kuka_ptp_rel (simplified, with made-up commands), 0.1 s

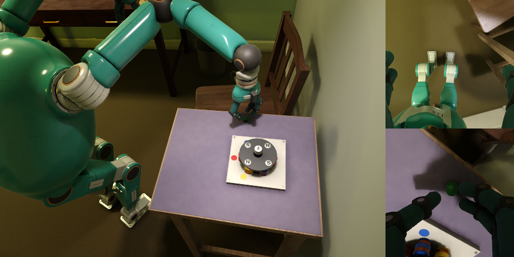R joints 134 32 113 99 77 76 105, 390 -571 42, 0 0 -100, 91 -40 0, 21, tips 0 -20 145, 12 18 146, -12 19 147. L joints 143 33 -75 87 -66 96 -3, 432 -77 208, 0 0 -100, 0 -100 0, 126, tips 0 75 145, 12 -74 147, -12 -74 147. Torso joints 338. Base. Camera -117 -849 768, 41 43 -80, 59 -79 -13

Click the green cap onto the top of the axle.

R: PTP_REL {A1 -0.56, A2 0.01, A3 0.65, A4 0.19, A5 0.64, A6 -0.50, A7 -0.31}
